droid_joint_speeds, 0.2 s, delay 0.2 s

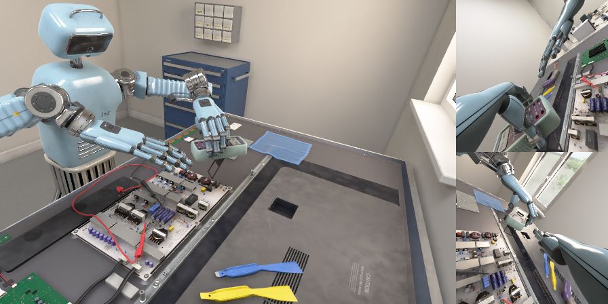R joints 52 83 -14 122 87 -66 19, 529 -181 1016, 1 1 -100, 83 56 1, 54, tips 58 140 61, 29 204 86, 5 217 92, -20 206 88, -45 176 76. L joints 74 59 -37 113 65 -60 21, 608 25 1021, 21 -5 -98, -69 70 -19, 73, tips 16 -42 130, 25 -131 128, 6 -131 128, -12 -132 122, -27 -130 106. Torso joints 278. Camera 955 -578 1395, -37 79 -48, 88 46 8

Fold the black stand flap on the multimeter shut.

[-0.29, -0.14, 0.04, -0.07, 0.27, 0.12, -0.71, 0.50, 0.000, 0.000, 0.000, 0.000, 0.000, 0.000, 0.000, 0.000, 0.000, 0.000, 0.000, 0.000, 0.000, 0.000, 0.000, -0.01, -0.01, 0.18, -0.31, 0.42, -0.03, 0.16, 0.46, 0.000, 0.000, 0.000, 0.000, 0.000, 0.000, 0.000, 0.000, 0.000, 0.000, 0.000, 0.000, 0.000, 0.000, 0.000, 0.000]
